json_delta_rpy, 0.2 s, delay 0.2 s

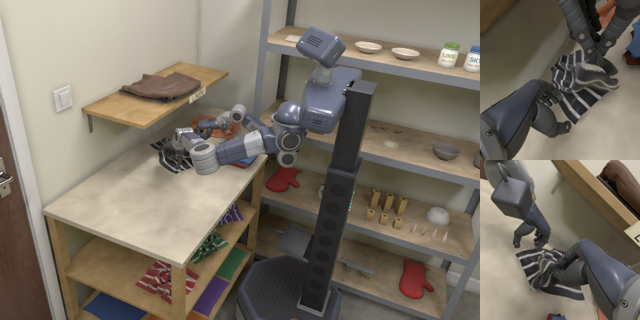R 559 -29 936, 30 7 -95, 93 21 30, 0, tips 14 40 124, 22 49 125, 6 44 123, -13 47 122, -27 49 109. L 621 76 870, 8 -7 -99, -79 61 -11, 48, tips 15 -15 124, 21 -78 125, 4 -79 125, -12 -79 122, -28 -81 109. Base. Camera -242 1466 1837, 32 -80 -50, -91 -41 7

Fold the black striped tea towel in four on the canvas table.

{"right": {"position": {"x": 0.5, "y": -2.5, "z": 0.4}}, "left": {"position": {"x": 5.5, "y": -7.3, "z": -15.9}, "rotation": {"roll": 0.8, "pitch": 0.7, "yaw": -1.1}}}
